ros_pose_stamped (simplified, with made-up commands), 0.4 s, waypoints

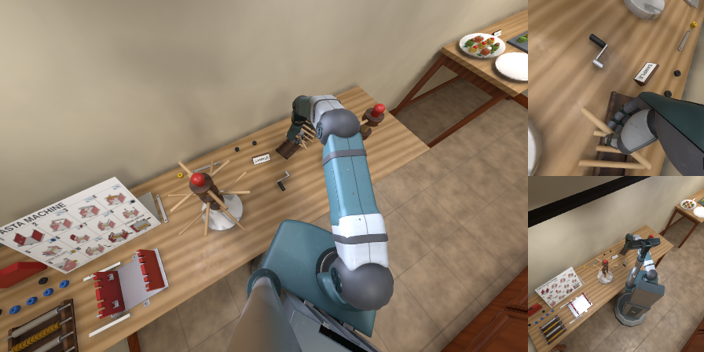R 609 290 944, 43 -42 -80, -56 57 -60, 7, tips 15 36 124, 24 57 125, 6 58 125. Base. Camera -5 201 1737, 38 19 -90, 45 -89 0
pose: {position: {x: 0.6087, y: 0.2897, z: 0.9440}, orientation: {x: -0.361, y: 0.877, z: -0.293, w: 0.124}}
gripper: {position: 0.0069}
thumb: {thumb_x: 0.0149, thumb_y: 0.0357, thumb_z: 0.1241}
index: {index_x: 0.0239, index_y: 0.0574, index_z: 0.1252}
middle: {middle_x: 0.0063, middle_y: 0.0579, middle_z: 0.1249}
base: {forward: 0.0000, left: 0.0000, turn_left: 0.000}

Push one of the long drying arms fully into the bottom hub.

pose: {position: {x: 0.6238, y: 0.2526, z: 0.9811}, orientation: {x: -0.128, y: 0.940, z: -0.314, w: 0.047}}
gripper: {position: 0.0000}
thumb: {thumb_x: 0.0169, thumb_y: 0.0478, thumb_z: 0.1200}
index: {index_x: 0.0228, index_y: 0.0504, index_z: 0.1233}
middle: {middle_x: 0.0062, middle_y: 0.0529, middle_z: 0.1229}
